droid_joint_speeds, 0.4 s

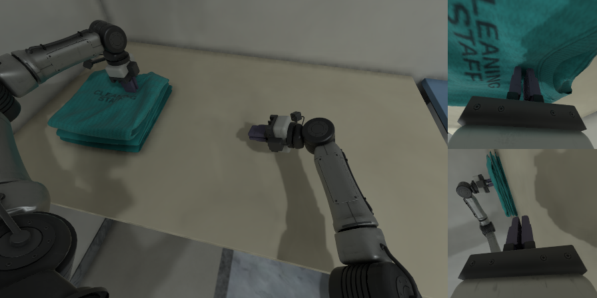R joints 70 -16 -69 41 122 -64 -166, 531 287 61, -37 85 -38, 15 -34 -93, 4. L joints 54 95 -58 79 94 -86 -64, 354 722 61, 0 0 -100, 76 65 0, 9. Torso joints 179. Base. Head 49 54. Camera 208 56 518, 38 44 -81, 75 -66 0

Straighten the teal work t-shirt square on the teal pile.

[0.01, -0.03, 0.01, -0.05, 0.01, -0.01, -0.02, 0.93, 0.10, -0.06, 0.18, -0.06, -0.09, -0.26, 0.00, 0.90, 0.001, 0.000, 0.000, 0.000, 0.00, 0.00]
